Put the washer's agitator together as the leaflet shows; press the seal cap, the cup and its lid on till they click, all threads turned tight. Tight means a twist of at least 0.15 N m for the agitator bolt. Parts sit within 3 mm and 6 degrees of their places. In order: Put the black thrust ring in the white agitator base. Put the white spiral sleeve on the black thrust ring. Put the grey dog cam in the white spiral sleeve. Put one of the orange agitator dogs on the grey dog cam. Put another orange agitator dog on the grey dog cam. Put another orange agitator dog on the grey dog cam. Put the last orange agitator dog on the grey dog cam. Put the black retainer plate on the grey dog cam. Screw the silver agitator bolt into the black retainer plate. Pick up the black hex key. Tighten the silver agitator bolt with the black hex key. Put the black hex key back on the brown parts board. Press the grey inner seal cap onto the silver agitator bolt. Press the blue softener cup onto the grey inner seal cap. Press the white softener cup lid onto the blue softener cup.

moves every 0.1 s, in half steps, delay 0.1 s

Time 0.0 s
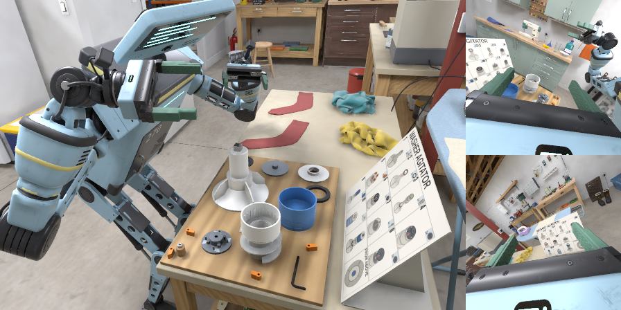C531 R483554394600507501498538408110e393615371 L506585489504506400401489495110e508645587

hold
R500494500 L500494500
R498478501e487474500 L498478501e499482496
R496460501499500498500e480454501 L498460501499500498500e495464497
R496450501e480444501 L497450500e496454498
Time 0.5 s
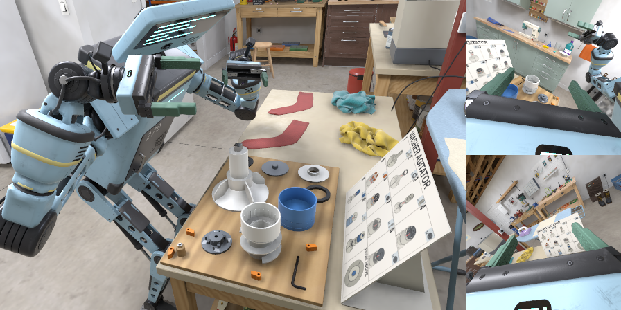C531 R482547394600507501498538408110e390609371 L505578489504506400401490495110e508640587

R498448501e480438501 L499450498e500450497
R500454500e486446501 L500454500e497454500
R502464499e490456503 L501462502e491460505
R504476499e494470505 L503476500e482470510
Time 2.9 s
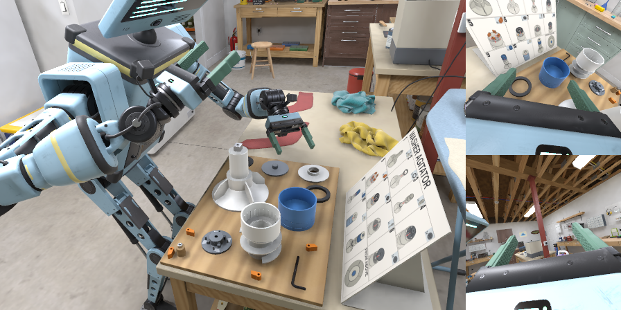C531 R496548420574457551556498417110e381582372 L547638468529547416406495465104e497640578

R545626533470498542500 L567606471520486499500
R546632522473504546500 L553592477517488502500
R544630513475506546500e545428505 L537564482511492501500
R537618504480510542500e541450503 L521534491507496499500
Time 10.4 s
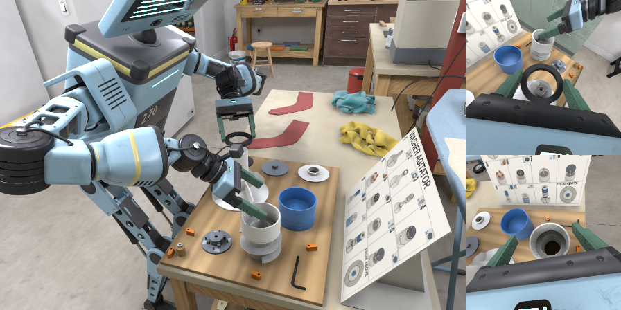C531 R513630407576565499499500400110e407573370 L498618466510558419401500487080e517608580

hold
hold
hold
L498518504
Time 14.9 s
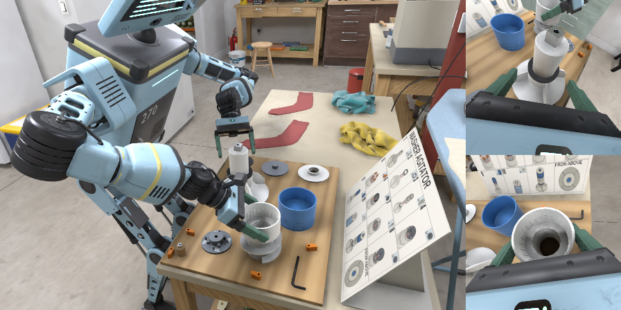C531 R515648406576565499499500400100e421566373 L496641481510559420401500487100e508618600

R499502498e530462517
Re527464517
R499504498e532464520
R499504498500500503500e529466520
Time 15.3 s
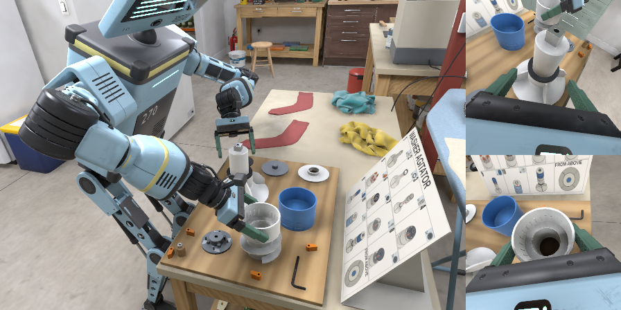C531 R515648406576564499499500400100e427557377 L496640481510559420401500487100e508618600

Re532470523
Re534466526
R499504498e537468529
Re535468531
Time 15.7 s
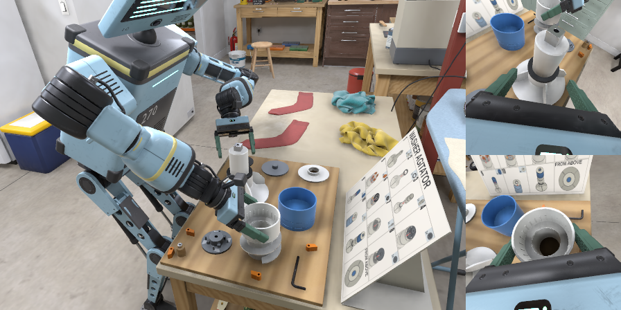C531 R515648406576565499499500400100e433550382 L496641481510559420401500487100e508618600

R499504498e537470532
Re539470535
R499492498500498503500 L502506509502500499462
R498462501500492503500 L505520532506502501500
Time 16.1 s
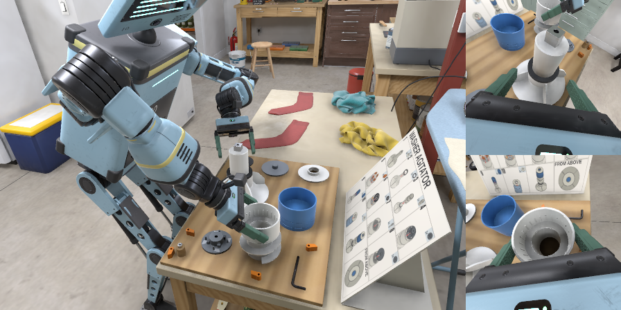C531 R514648405576566500500500400100e439544388 L497641482511559420401501487099e508618601

R501424507500484503500 L507532559508506501500
R495396517498476504500 L512546584511508501500
R494382533498468504500 L513554598513510503500e471456588
R489386556500464503500 L514554599513510503500e467450583
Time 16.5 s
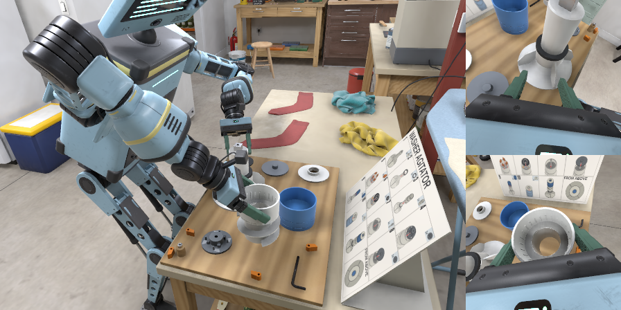C531 R513624411572568515521500402100e425531391 L499652501504566425400500494062e503611617

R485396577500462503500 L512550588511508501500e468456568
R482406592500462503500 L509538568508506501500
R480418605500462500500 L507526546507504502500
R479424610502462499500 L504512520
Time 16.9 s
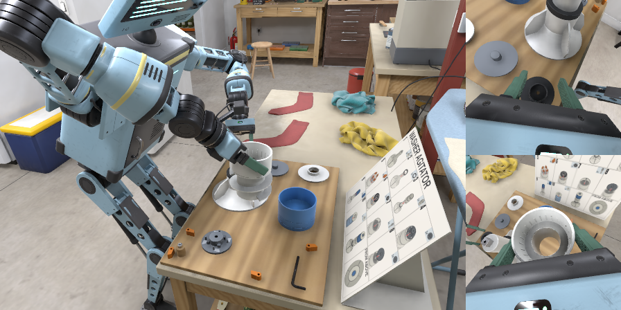C531 R509606429565569532544500410100e414522394 L501659514501570429400500498062e496604629

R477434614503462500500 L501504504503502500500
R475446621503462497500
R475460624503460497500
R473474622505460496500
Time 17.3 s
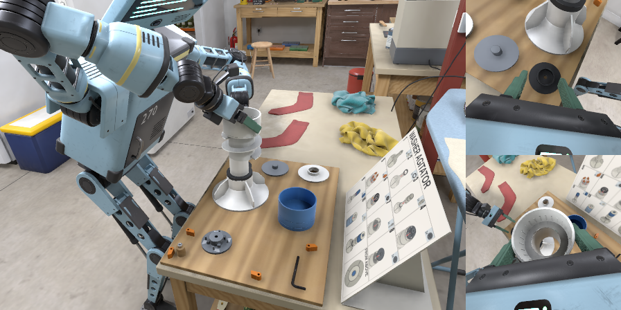C531 R504594455553569549568500426100e414520396 L501660514500571430400500499062e497603629

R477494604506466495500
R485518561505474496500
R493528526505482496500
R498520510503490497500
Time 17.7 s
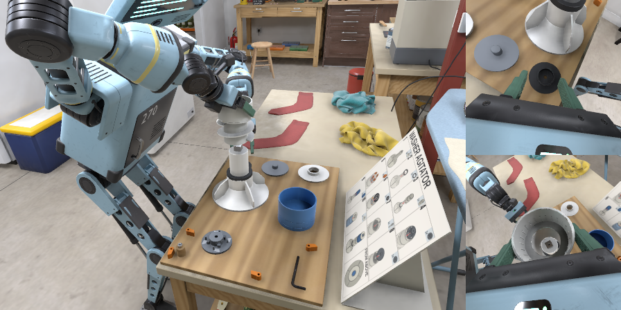C531 R500597470544566561581500442100e422525394 L501660515500571430400499499062e497604629

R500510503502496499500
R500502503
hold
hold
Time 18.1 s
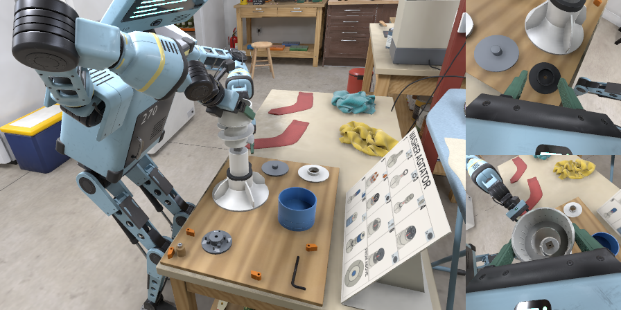C531 R500598470543565562582500443100e423527393 L501660514500571430400500499062e497603629

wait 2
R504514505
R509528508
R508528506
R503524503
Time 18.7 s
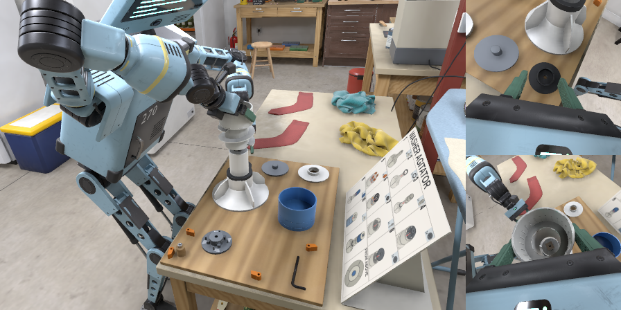C531 R501602471543565562582500443100e427528393 L501660514500571430400499499062e497604629

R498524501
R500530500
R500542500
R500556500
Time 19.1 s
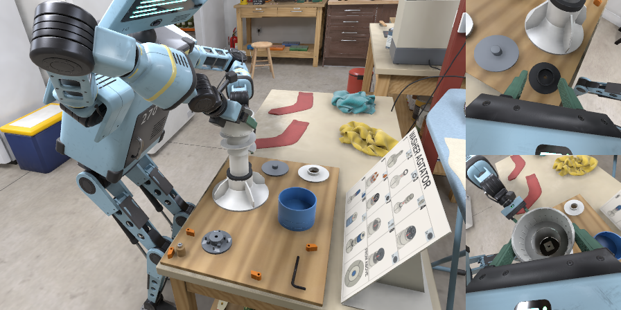C531 R502608472543565562582500443100e431531393 L501660514500571430400500499062e497603629

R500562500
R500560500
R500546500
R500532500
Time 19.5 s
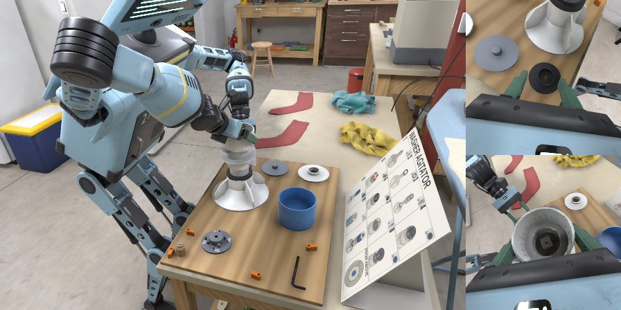C531 R502622471543565562582500443100e439537393 L501660514500571430400499499062e497604629

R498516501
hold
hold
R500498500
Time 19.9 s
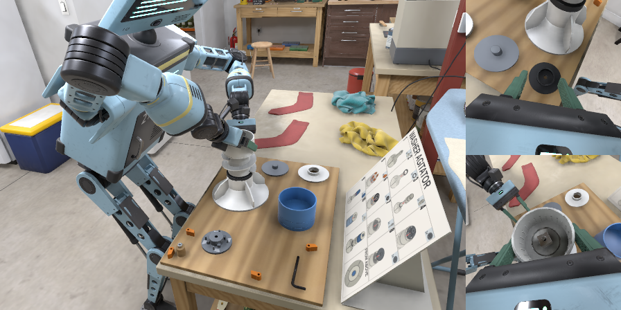C531 R501625471543565562582500443100e440538393 L501660514500571430400500499062e497603629

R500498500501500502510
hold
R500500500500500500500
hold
